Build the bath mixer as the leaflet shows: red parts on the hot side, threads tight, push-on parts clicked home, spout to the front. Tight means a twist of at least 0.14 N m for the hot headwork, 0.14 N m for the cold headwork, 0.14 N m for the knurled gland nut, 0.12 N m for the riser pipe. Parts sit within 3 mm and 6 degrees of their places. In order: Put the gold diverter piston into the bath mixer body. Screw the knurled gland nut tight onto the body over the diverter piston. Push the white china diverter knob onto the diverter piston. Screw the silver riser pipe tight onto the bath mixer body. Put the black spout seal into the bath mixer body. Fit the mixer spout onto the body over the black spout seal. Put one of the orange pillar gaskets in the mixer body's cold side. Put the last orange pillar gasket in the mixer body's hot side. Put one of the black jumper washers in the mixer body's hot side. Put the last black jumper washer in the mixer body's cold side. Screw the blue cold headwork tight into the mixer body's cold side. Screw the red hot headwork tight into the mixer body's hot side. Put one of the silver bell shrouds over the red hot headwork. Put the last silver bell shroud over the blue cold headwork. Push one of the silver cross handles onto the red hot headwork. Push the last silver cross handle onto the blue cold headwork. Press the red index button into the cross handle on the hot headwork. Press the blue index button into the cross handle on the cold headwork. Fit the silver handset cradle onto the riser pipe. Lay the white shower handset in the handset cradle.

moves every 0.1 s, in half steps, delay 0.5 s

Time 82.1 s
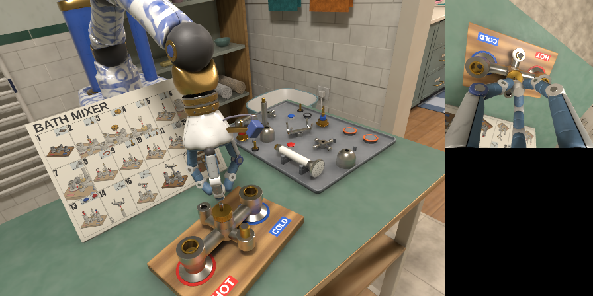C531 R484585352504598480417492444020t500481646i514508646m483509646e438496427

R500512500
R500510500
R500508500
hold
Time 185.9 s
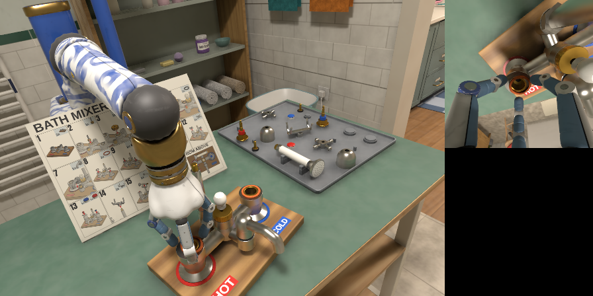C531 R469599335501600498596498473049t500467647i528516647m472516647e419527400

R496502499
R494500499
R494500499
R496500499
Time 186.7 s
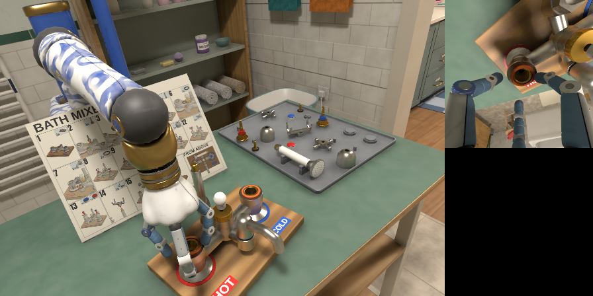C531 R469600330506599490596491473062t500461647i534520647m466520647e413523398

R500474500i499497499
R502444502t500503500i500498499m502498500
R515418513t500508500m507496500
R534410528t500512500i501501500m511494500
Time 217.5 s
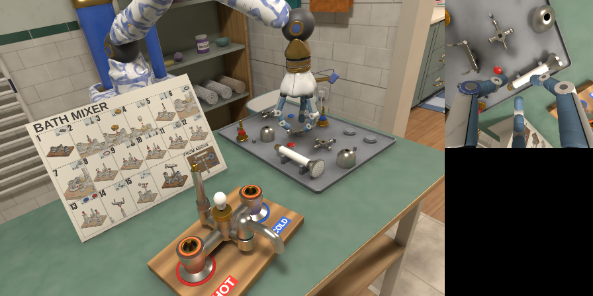C531 R540595426500600499456499410044t500470646i526515647m474515647e469498452

R559508586500442500500
R553510577500446498500
R544514562500456498500
R532520544502470498500
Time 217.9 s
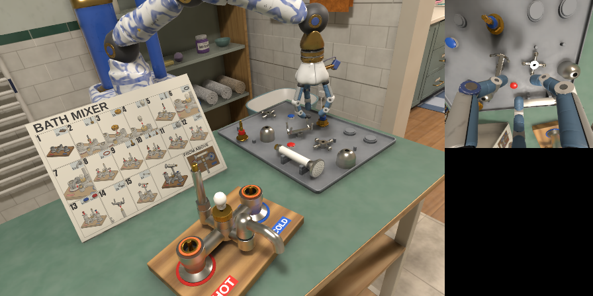C531 R553596446499600499503499400044t500470646i526515647m474515647e477505458

R518520527500482500500
R506510511500492500500
hold
R500498498
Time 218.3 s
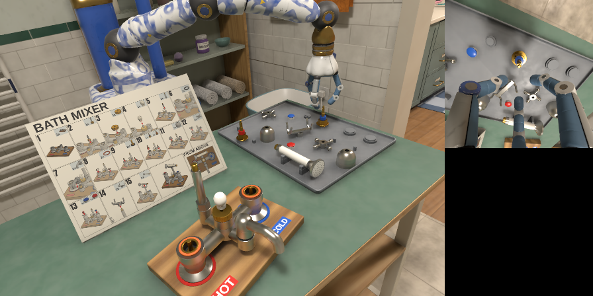C531 R566598463499600500544500410044t500470646i526515647m474515647e486515468

hold
hold
R500518498
R499540496500498498500
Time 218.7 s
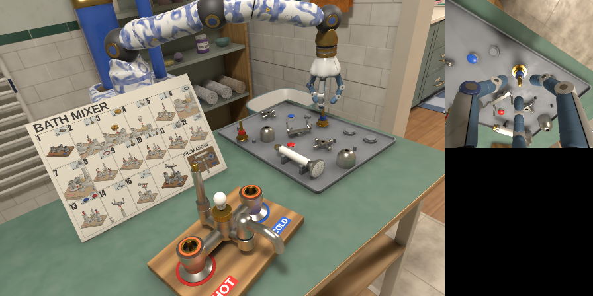C531 R569601468499600500555500416044t500470646i526515647m474515647e490523473

R501560496
R500568498
R500556500
R500538500
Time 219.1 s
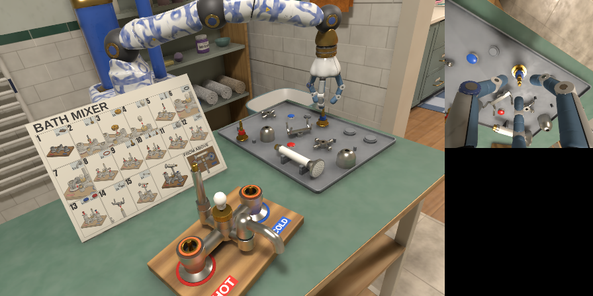C531 R569601468500600500555500416044t500470646i526515647m474515647e490523473

R500518500
hold
hold
Rt500502500i497498500m503498500
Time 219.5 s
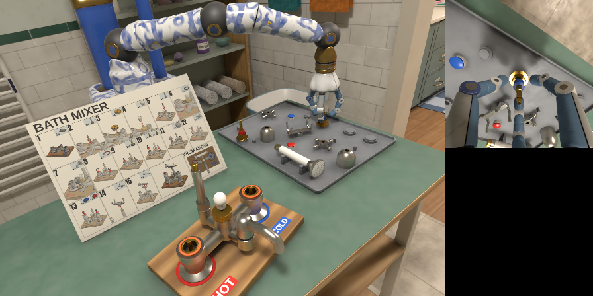C531 R569614467500600500555500417044t500470646i526515647m474515647e491528473

Rt500505500i495497500m505497500
hold
Rt500505500i495497500m505497500
Rt500505500i495497500m505497500
Ri495497500m505497500
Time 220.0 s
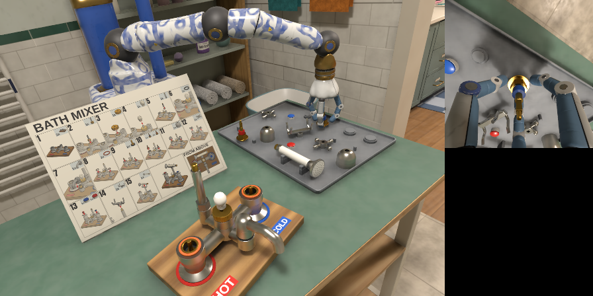C531 R569618467500600500555500417044t500470646i526515647m474515647e491532473

Rt500505500i494497499m505497499
Rt500505500i494497499m506497499
Rt500502500i498499499m506497499
Rt500503499i494497498m505497498
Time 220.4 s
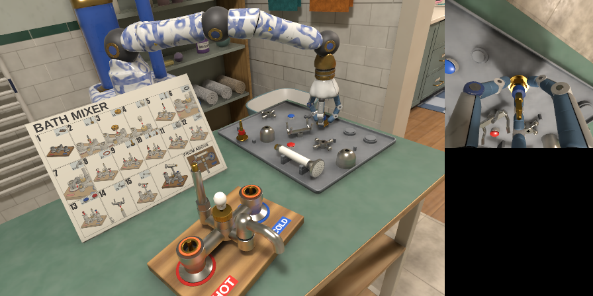C531 R569617467500600500555500417032t500475646i521512647m479512647e491532473

R500500500t500507496i488493494m511493494
R500488500t500512494i482490490m517490490
R498472500t500513494i481489490m518489490
R498462500i481489489
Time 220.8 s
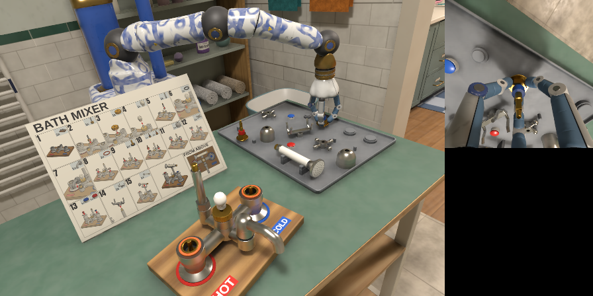C531 R569617467501600500555499417026t500480647i518511648m482511648e491531473

R500464500
R500480500
R500492500
hold
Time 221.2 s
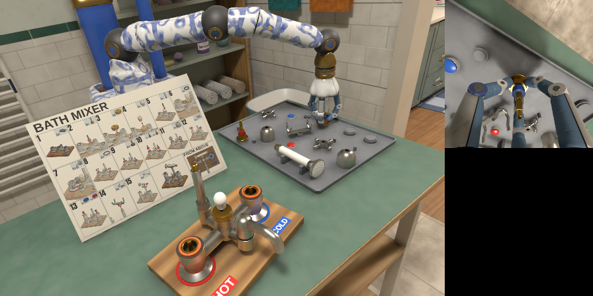C531 R569616467500600500555500417026t500480646i518510648m482510647e491531473

hold
R494478491500492502500
R485458479500482500500
R472456463500470500500
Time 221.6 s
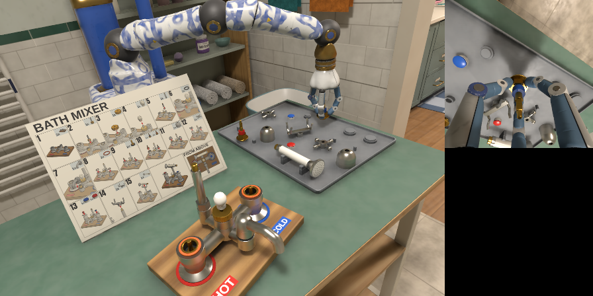C531 R569610467500600500555500417025t500480646i518510648m482510648e490527473

R463466449500458500500e471452449
R456474436500448502500e461458441
R448478427500440502500e458462437
R445482424500438502500
R445482422500436502500
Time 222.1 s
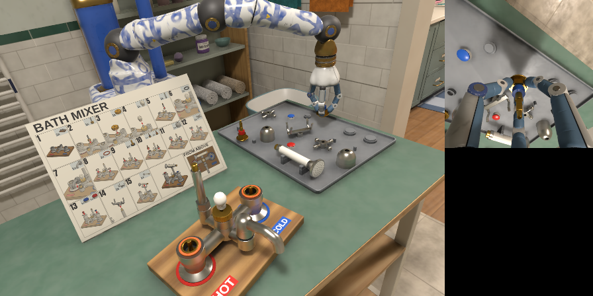C531 R568606465500600500561500420025t500480646i518510648m482510648e489523471

R447484423500436502500
R447484423500436500500
R445484424502436500500
R445486424500438502500
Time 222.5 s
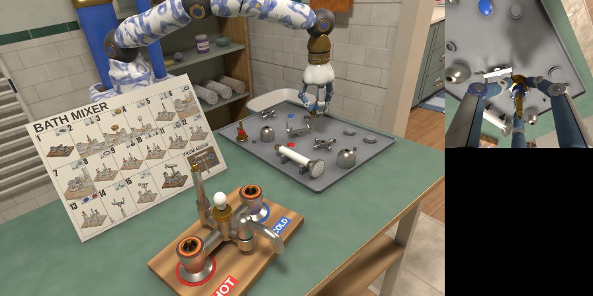C531 R559600452500600500586500448025t500480646i518510648m482510648e481513459

R445486422500436502500
R445486424500436500500
R445484424500436500500e450502455
R447484423500436500500
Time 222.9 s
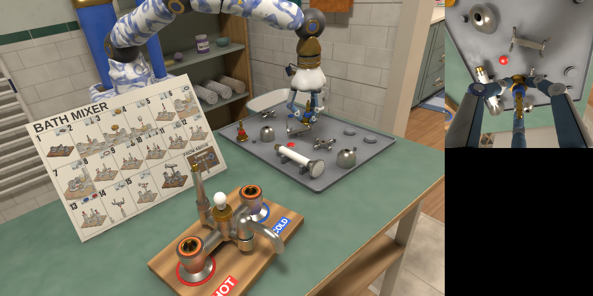C531 R547597436500600500600500494025t500480646i518510648m482510648e471507447

R447486423500436500500
R445484424500436500500
R445484424500436500500
R445486424500436502500
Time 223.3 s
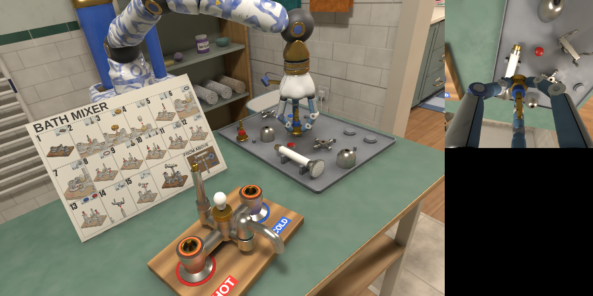C531 R535594419500600501591499541025t500480646i518510648m482510648e460505437

R445486424500436500500
R445486424500436500500
R445486424500436500500
R448490425500438500500
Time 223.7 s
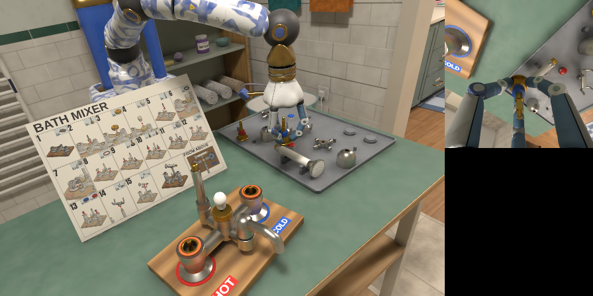C531 R523590402500600502561499579025t500480646i518510648m482510648e450506429

R456494436500446500500
R463500449500456500500
R477516466500470500500e489528488
R488530482498484500500
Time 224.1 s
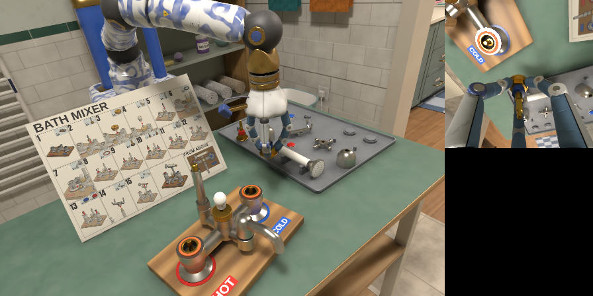C531 R511587386499600502518498598025t500480646i518510648m482510648e442509423

R494522491498492500500
R498506498
hold
hold
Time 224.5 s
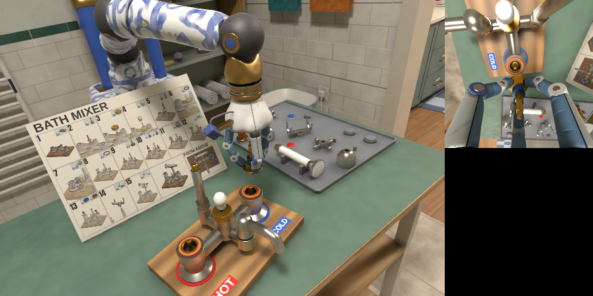C531 R501586372499600503477497597025t500480646i518510648m482510648e439514420

R502502500
R502508500502502500500
R502510500
R502510500
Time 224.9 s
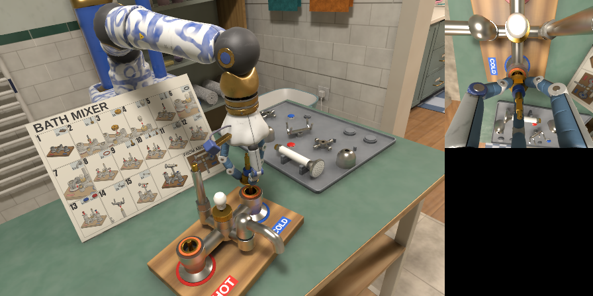C531 R499591369499600503470497595025t500480646i518510648m482510648e438518418

R500510500
R500512500
R498514500
R500514500
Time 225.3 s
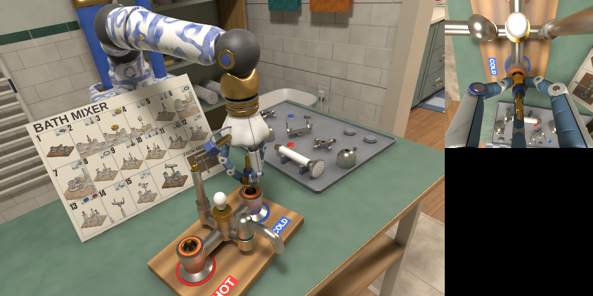C531 R500592369499600503470497595025t500480646i518510648m482510648e438519418

R500512500
R500508502
hold
hold
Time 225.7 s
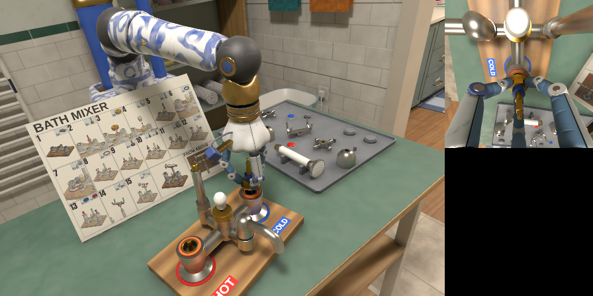C531 R500594369499600504470496595025t500480646i518510647m482510648e439520418

R500508500500524502500
R500506500500552502500
R500506502500580500500
R498506502502600500500
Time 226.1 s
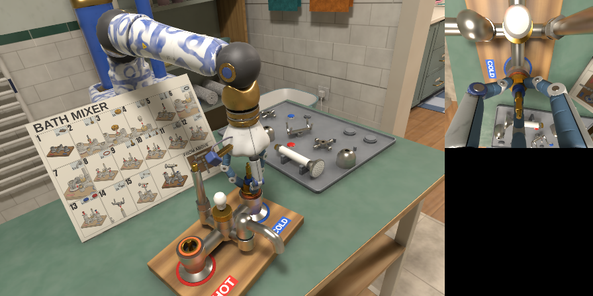C531 R500596369499600503471497596023t500479647i516508646m483510647e438521418

R498506502502610500500
R498506502502608502500e496492503
R498506502502610500500
R497506505502612500500
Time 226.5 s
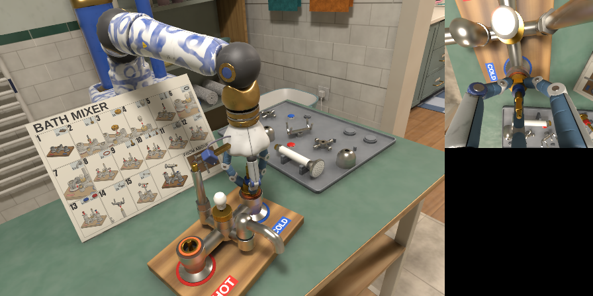C531 R500596369499600503489497599023t500479647i516508646m483510647e439520418

R497504505504610499500
R499504504504610499500
R499504506502610500500
R499504506502610500500e508484509
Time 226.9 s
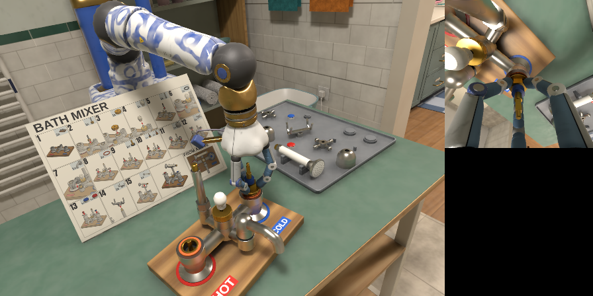C531 R500596369502600502561497579023t500479647i516508646m482509647e438517419

R499504506504610499500
R501504506504612499500
R501504506504610499500
R501504506502608498500
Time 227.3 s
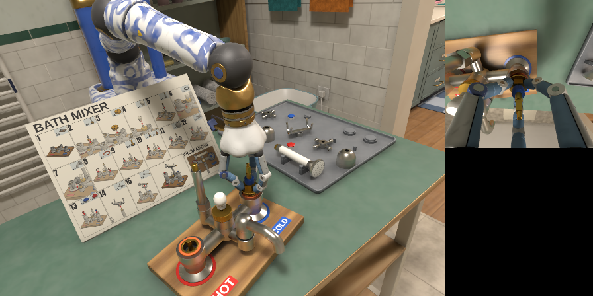C531 R500596369504600500600496509023t500480646i515509646m481509648e438512420

R501502506502612498500
R503502505502610498500
R503502505502610498500e518500508
R503502505502610498500
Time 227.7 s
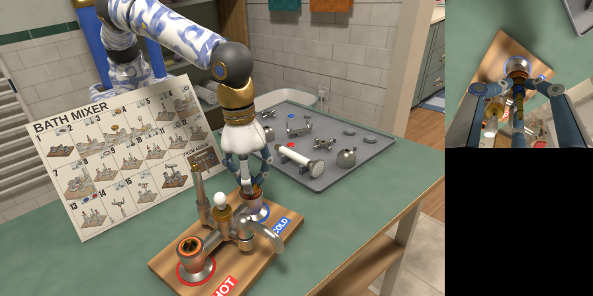C531 R500597369503600497574496432023t500481646i515510646m481510648e441509423

R503502505502610498500
R503502504502612498500
R503502504502610498500
R505502503502610498500
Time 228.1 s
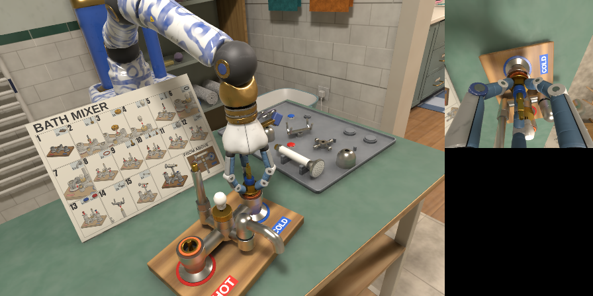C531 R499597369500600495502495400023t500481646i515510646m481511648e446506426

R505500503500610498500
R503500504500612498500
R502500502500612498500
R502502502500608500500t500509496i487493494m513491493e509510502
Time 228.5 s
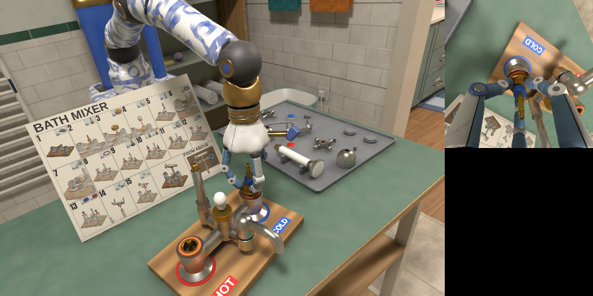C531 R499597369497600497428496431024t500481646i516510646m482511648e450507428

R502502502500588500500t500503499i495498498m504497498
R502500502500568500500t500499500i500501500m499500500
R502500502500538500500i501501500m498501500
Rt500498500i501502500m497502500
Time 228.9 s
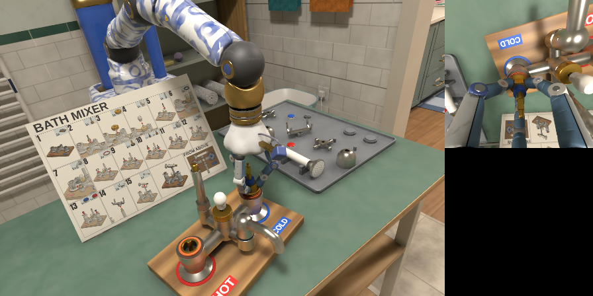C531 R500597369496600500400496506023t500481646i517509646m483511647e455509430

Rt500498500i501502500m497502500
Rt500494500i504504500m494504500
Rt500494500i506505500m494503500
Ri506506500m496501499
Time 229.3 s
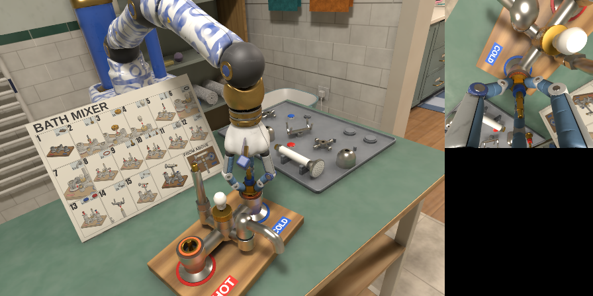C531 R500597369497600502425496566024t500480646i518509646m483511647e456510431

Ri504503500
R500500500500480498500t500499500i501501500
R500500500502454498500i499499500
R498500500502428500500
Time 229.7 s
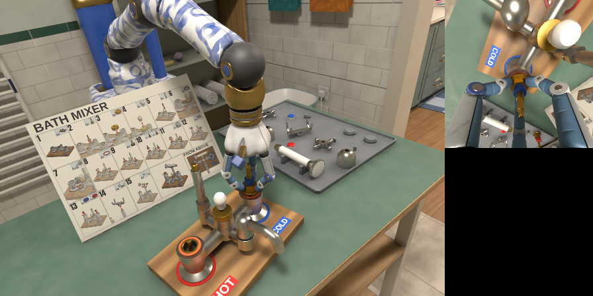C531 R500597369497600502429496570031t500477647i520510646m480513647e456511431

R498500500502406500500
R498498500502396498500
R498500500504392497500
R498500500502392498500
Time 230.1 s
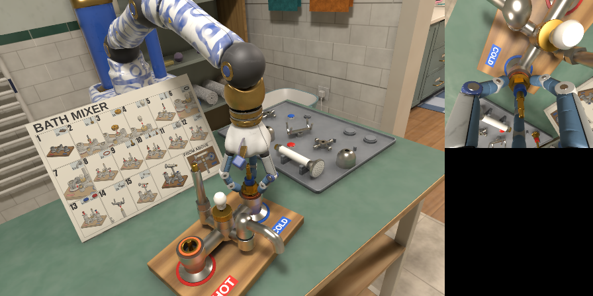C531 R500597369497600502425497566041t500473647i525515646m476514646e456510431

R500500500502392498500
R500498500502392498500e483504487
R500500500502392500500
R498500500502394500500
